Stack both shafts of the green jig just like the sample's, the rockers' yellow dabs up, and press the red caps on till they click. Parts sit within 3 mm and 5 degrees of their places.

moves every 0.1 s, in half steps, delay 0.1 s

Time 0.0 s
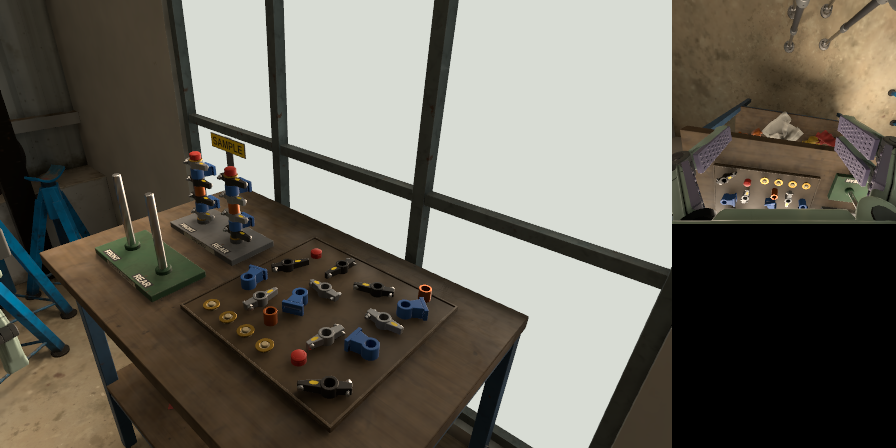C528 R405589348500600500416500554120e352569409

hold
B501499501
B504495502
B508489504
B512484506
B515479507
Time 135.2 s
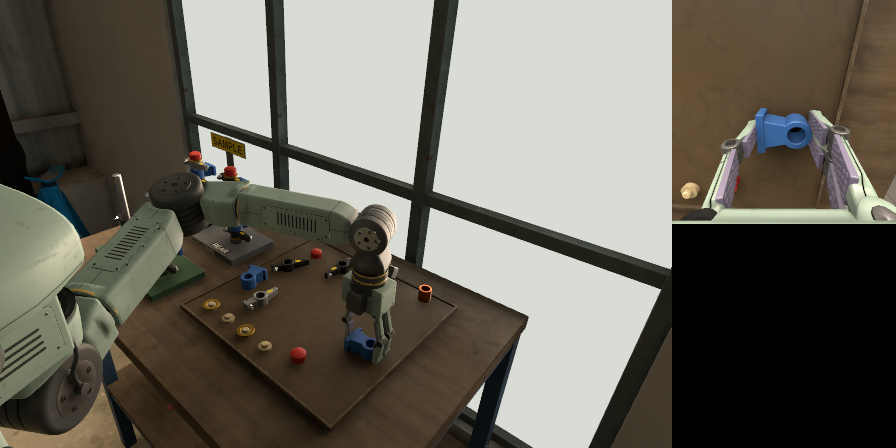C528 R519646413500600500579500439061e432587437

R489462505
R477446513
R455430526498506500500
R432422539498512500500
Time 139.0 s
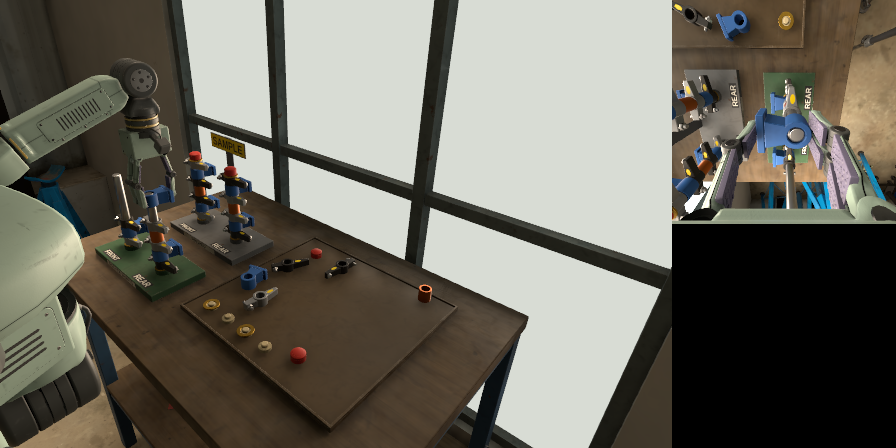C528 R404602475500600500433500426061e350576410

R500532500
R500514500
R500504500500500500515
R500502500500500500514
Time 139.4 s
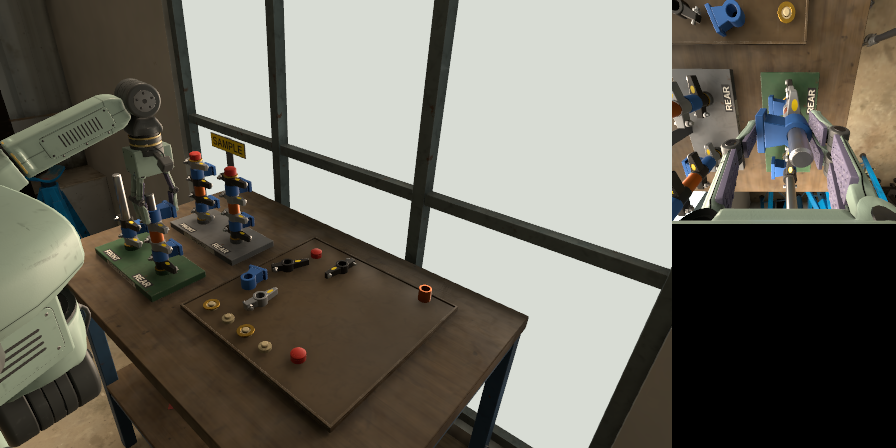C528 R404608475500600500433500426061e348579410

hold
hold
hold
hold
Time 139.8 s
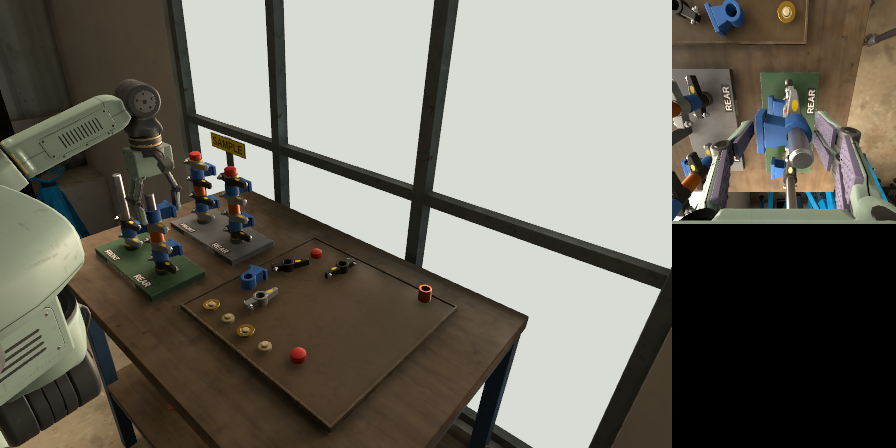C528 R404609475500600500433500426075e348579410

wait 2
R500492500
R504484498
R517470488
R533462476500498500500
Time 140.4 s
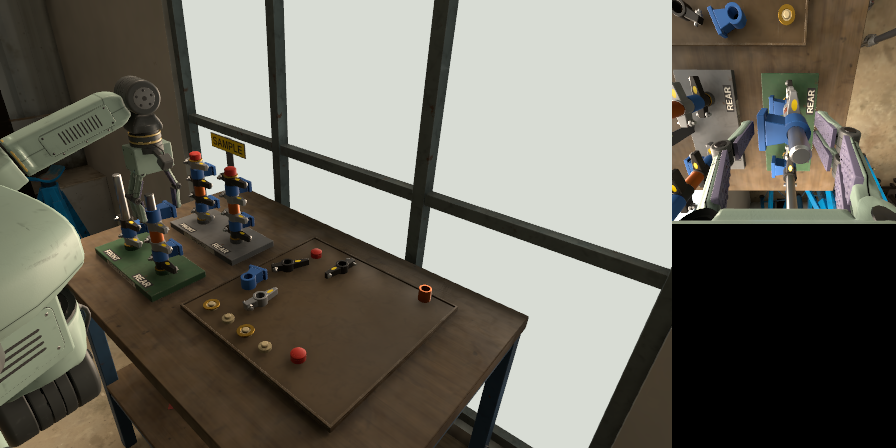C528 R405605474500600500433500426075e349577410

R564468466500494500500
R594486464500486500500
R617508471500468500500
R626526480498450500469
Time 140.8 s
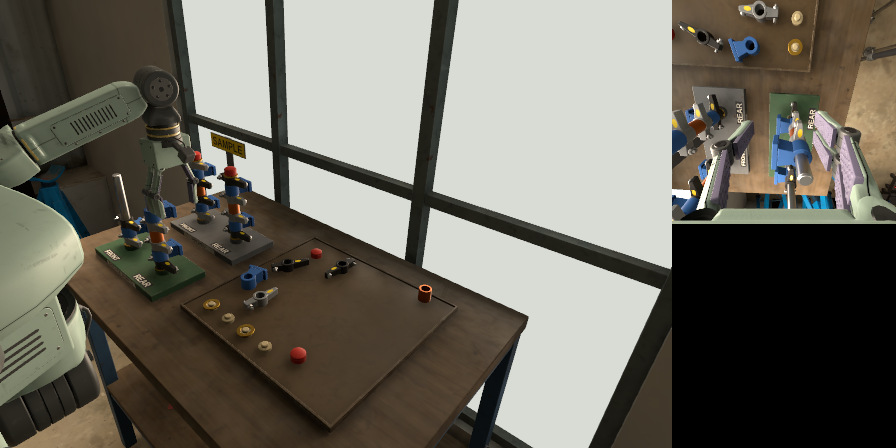C528 R423602467500600501443500418075e357572414

R626536492500440500500
R627544502500434500500e579490548
R623546513500436498500e584510556
R624550521500436498500e594512555
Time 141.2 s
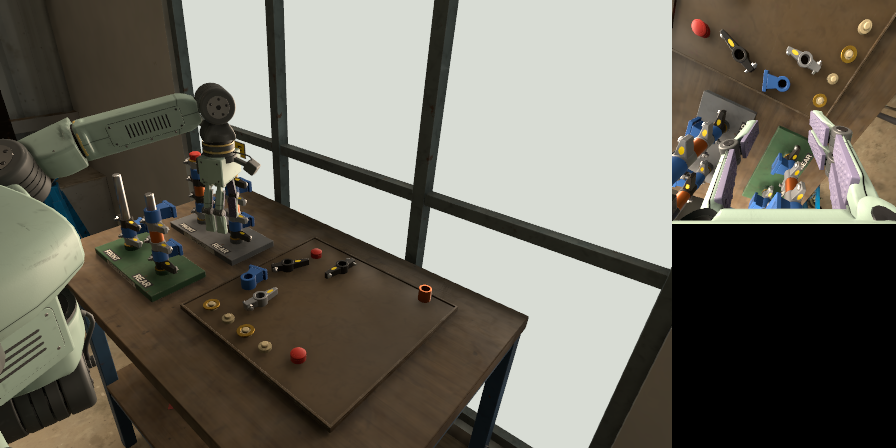C528 R450611466499600499485499401056e374569424

R625552529502434498500e601510548
R621550533502434500500e605530549
R622550537502434498500e609540547
R618552541502434498500e611536534
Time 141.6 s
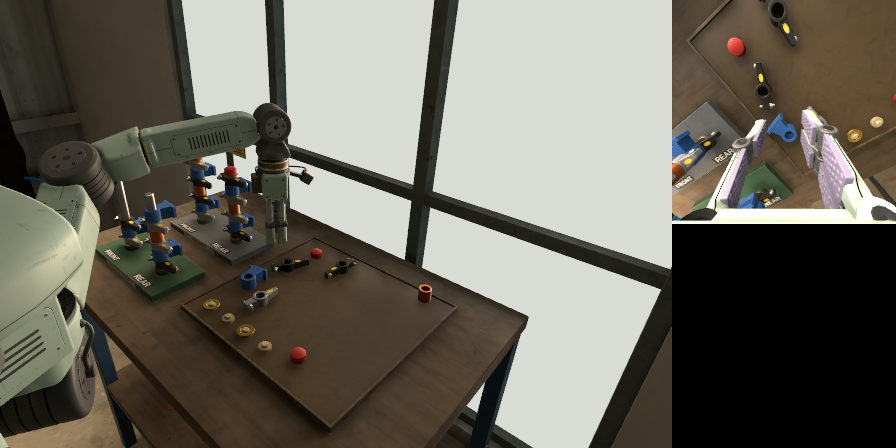C528 R476621472499600499533499406044e397574434

R616550544504436498500e618528521
R615548546504442498500
R602542538502460498500
R586534527502476500500
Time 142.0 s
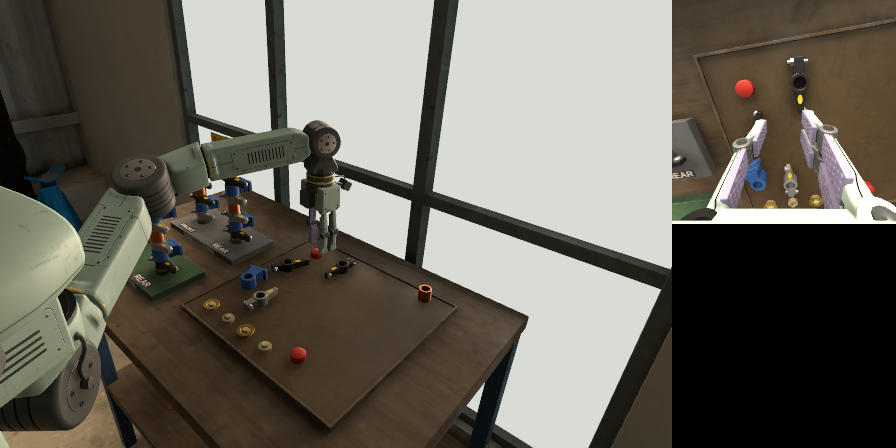C528 R498630480500600499566499425044e416579437

R556524515504490499500
R531514506
R512506502
hold
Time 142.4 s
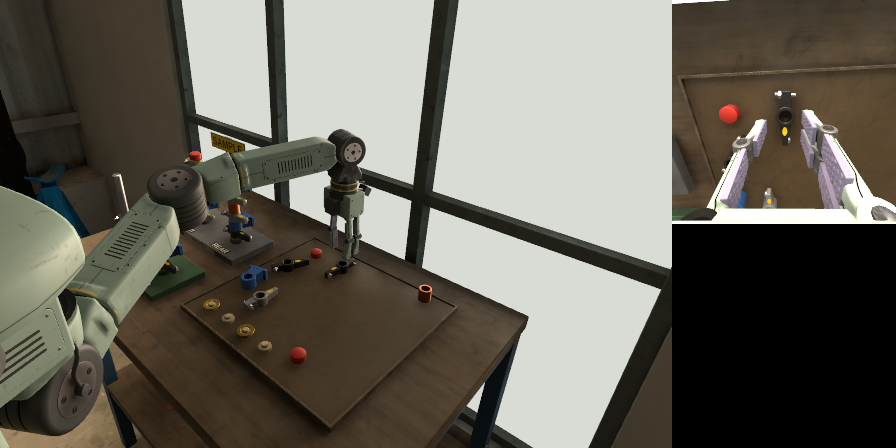C528 R509634482500600500571500429044e432584436

hold
R498500502
hold
hold
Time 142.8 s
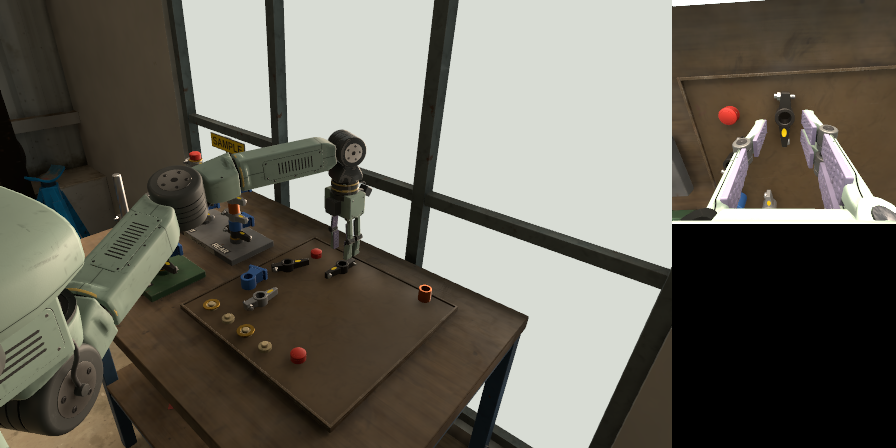C528 R509634482500600500571500429044e432584436

hold
R500522500
R500544498
R500552500
R500544500500502500500
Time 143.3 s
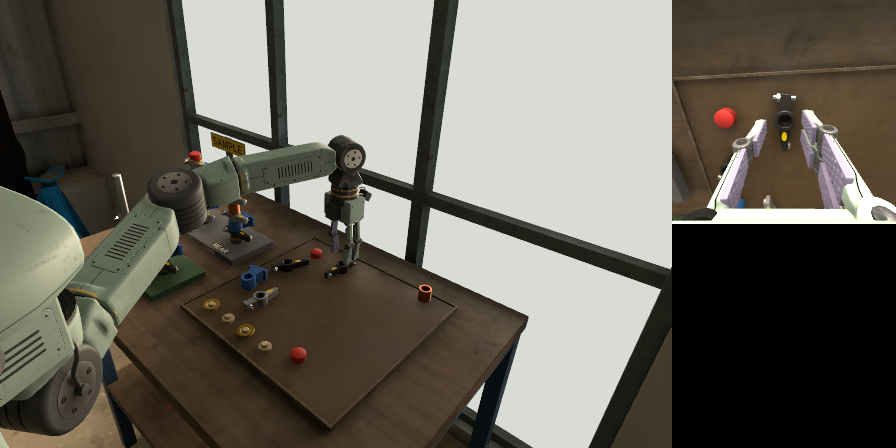C528 R509640482500600500571500429044e430587437

R498534500
R500524500
R500512500
hold
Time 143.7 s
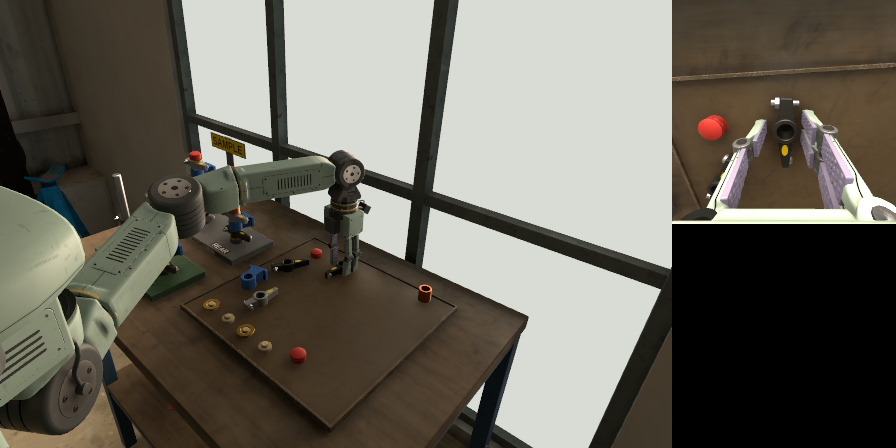C528 R509647482500600500570500429044e430589438

hold
R500500500500500500476
hold
hold
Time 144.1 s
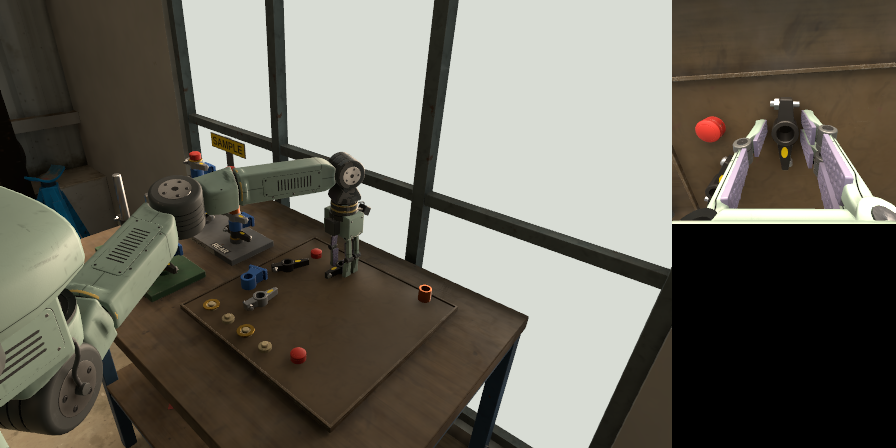C528 R509647482500600500570500429041e430589438

hold
hold
hold
hold
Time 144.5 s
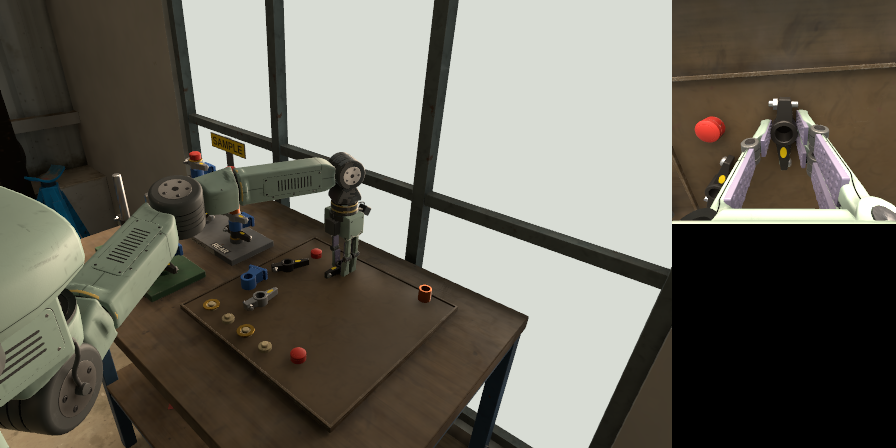C528 R509647482500600500570500429030e430589438

hold
hold
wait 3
R498500500
hold
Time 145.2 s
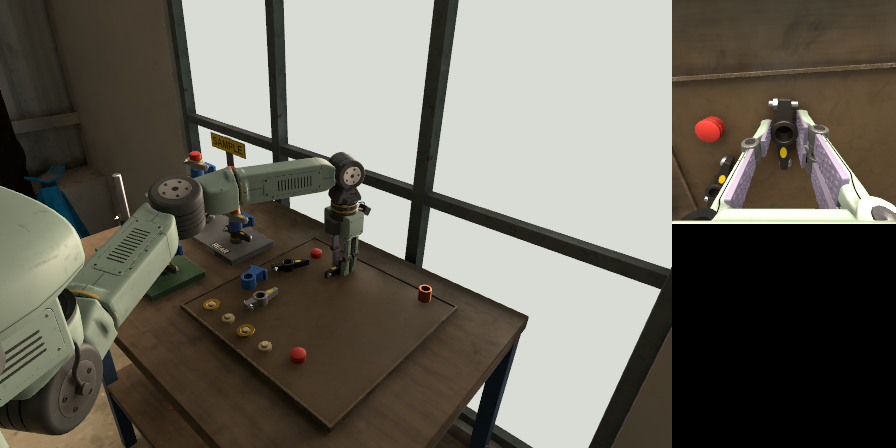C528 R509647482500600500570500429030e430589438

hold
hold
R500492500
R496482501
R488458498
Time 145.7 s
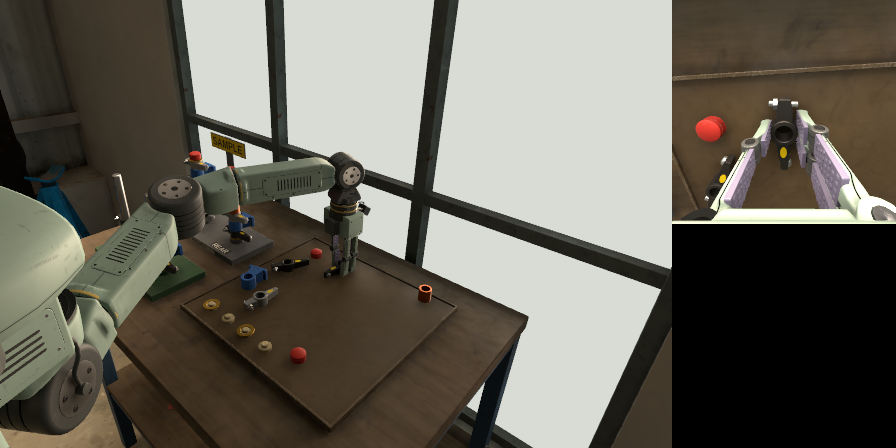C528 R508646482500600500570500429030e429588438

R473436495
R446416491500494500500
R420406486498486500500
R399404485498468500500
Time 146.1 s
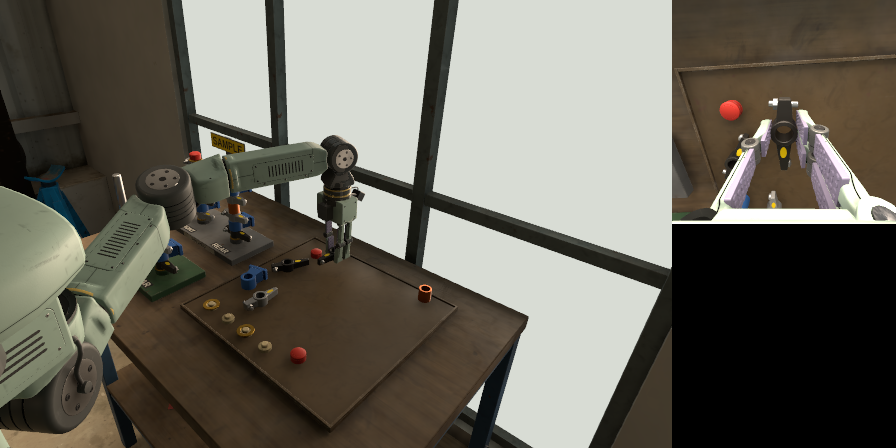C528 R500632481500600501572500431030e419579437

R389408482498448500500
R385418480496436501500e400458478
R379420481496430501500e400466472
R379426483496430501500e405472468
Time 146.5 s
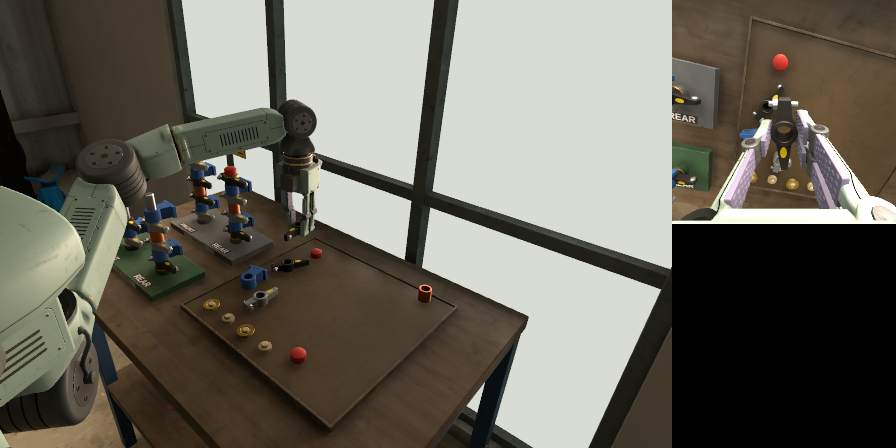C528 R477614477501600500593499463030e397569432

R375428482498428502500e407480463
R370432480498428502500e408476455
R369436482498430502500
R369440484498430500500e419482448
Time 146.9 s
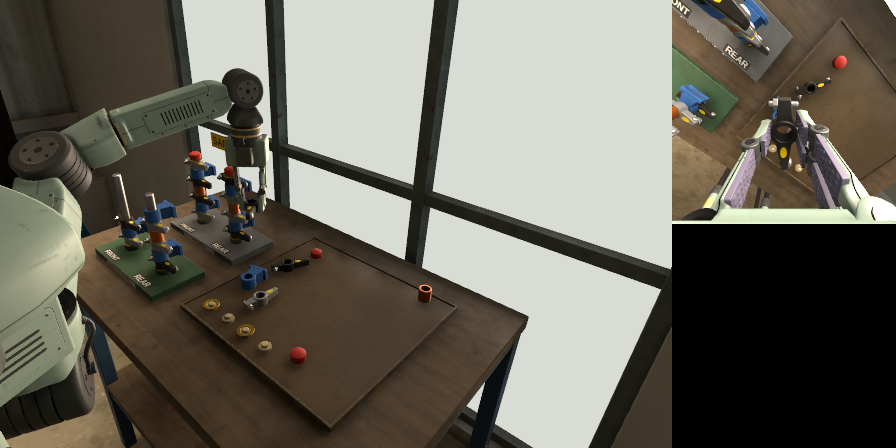C528 R450599474501600500599499514030e377563422

R367446485498430500500e421494450
R359456488498430500500e424490441
R360468492498434502500e432490438
R375486500500450502500e441516461
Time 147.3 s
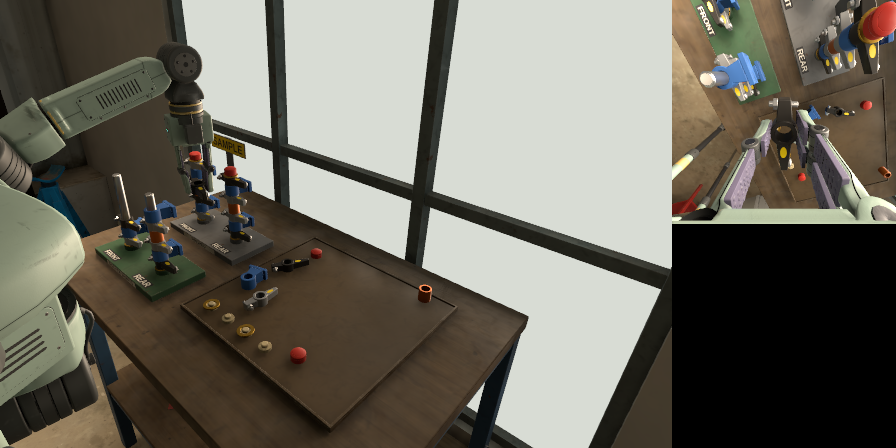C528 R421589471501600500580499559030e360562410

R394500507500468502500e453528476
R427508509
R458506505498494500500
R482502502
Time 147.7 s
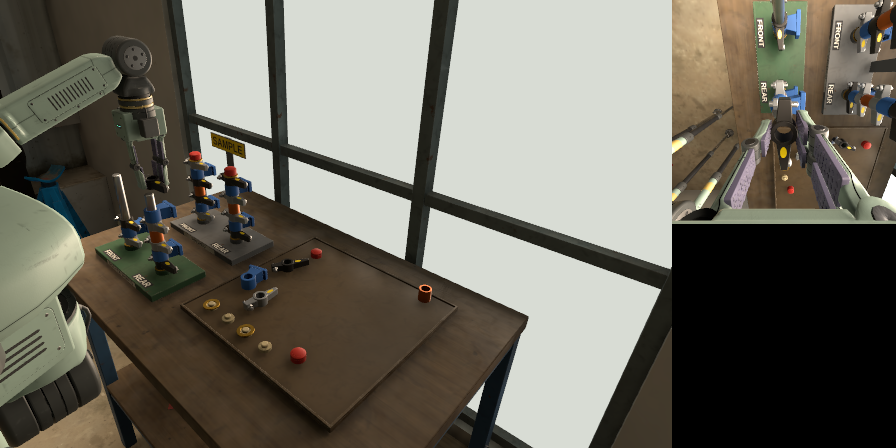C528 R402589472501600500567500574030e353566406

hold
hold
hold
hold
R500508500
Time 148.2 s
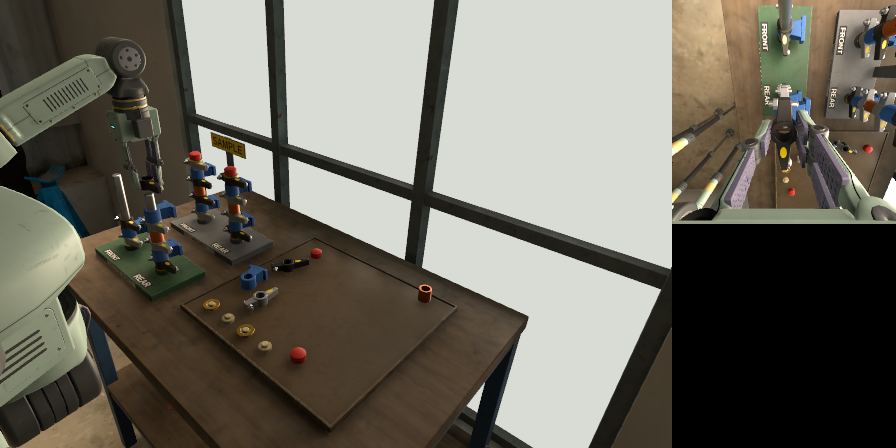C528 R401589472500600500566500575030e353566406

R500516500
R500524500
R500526500
R500534500
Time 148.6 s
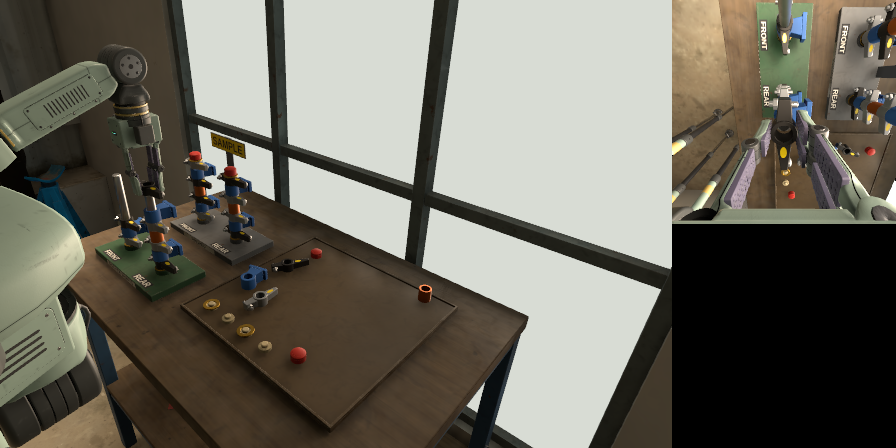C528 R401594472500600500566500575030e351568406

R500538500
R500536500
R500526498
R500514500
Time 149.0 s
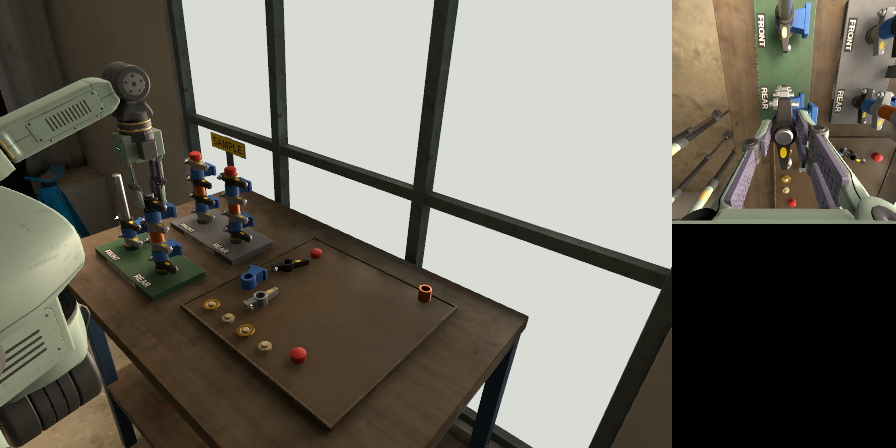C528 R401602472500600500566500575030e348572406

R500504500500500500515
R500502500500500500513
hold
hold
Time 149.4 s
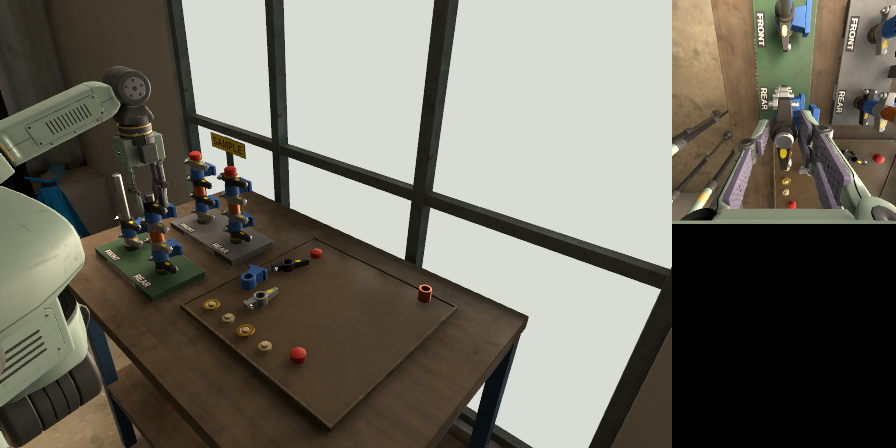C528 R401602472500600500566500575040e348572406

hold
hold
R502492498
R505484495
R518474486
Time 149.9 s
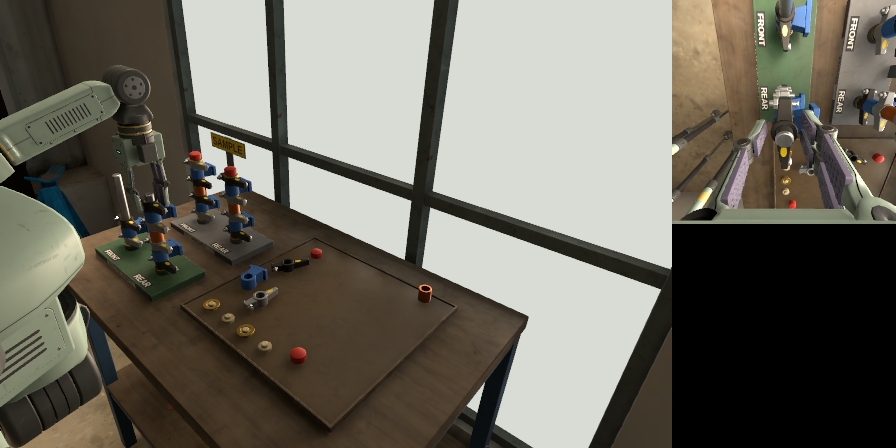C528 R401601472500600500566500575043e348572406

R537470471
R562480448500506500500
R580496433500512500500
R591520424498524498500
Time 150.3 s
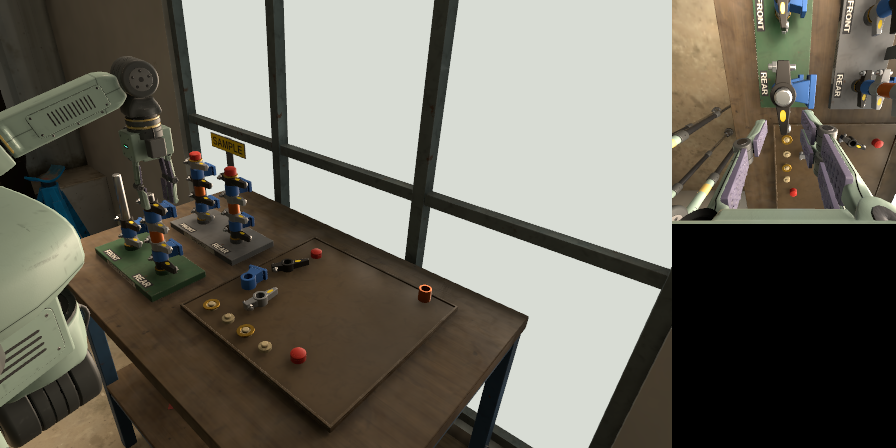C528 R411597464500600500569500573043e350568405

R595538419496534497504e509516523
R593556422496538497500
R591566424498540498500
R588574428498540498500
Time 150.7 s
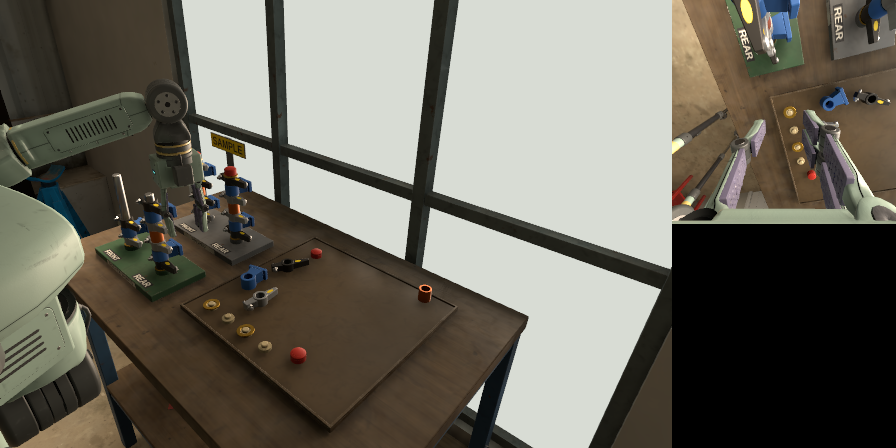C528 R432607445501600499586500551047e353571410

R586580431500540500500
R582584433502538500500
R579582436502534500500e544524549
R571574443502524498500e548522546
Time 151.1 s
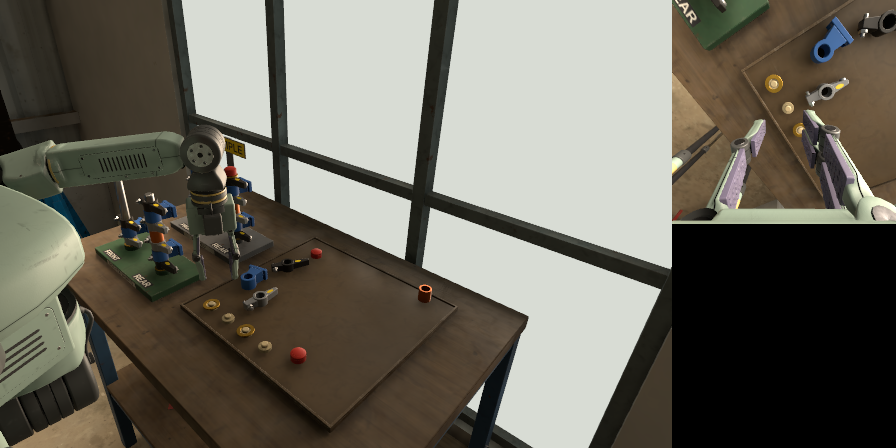C528 R448623432499600499596501529047e359573417

R559562454
R541542471500504498500
R522522485
R509510495
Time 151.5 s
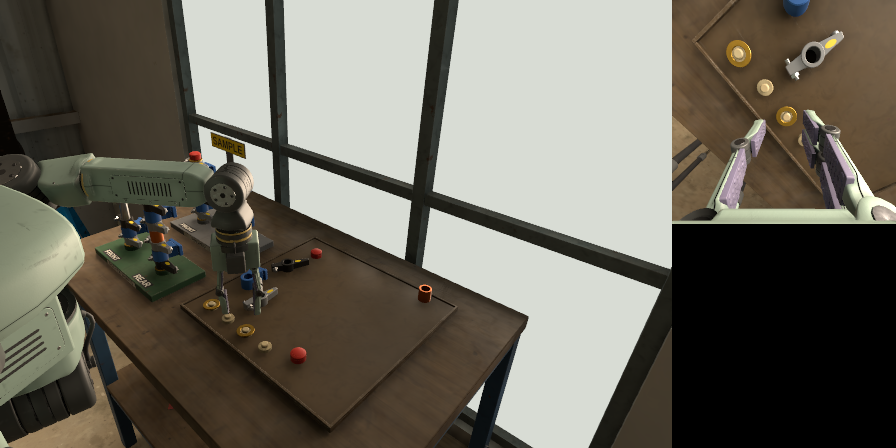C528 R459634424500600500598500520047e369576425

hold
R500500500
hold
hold
R500522500
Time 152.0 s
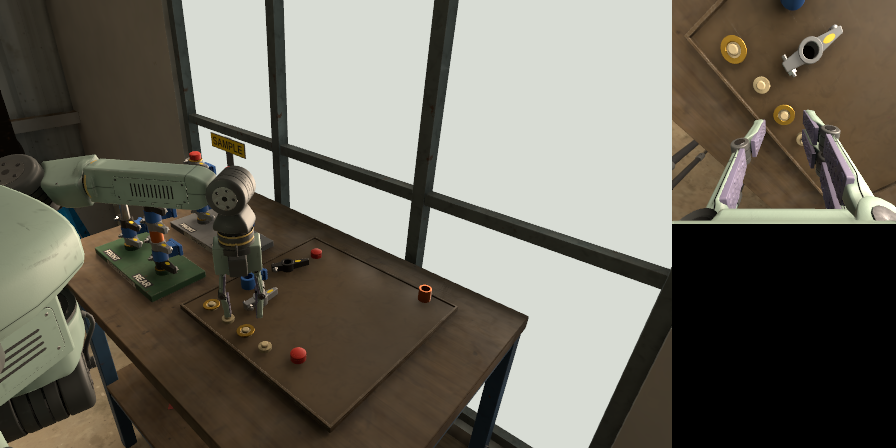C528 R459635423500600500598500521047e369576425

R500542500
R502550502
R500544500
R500532500
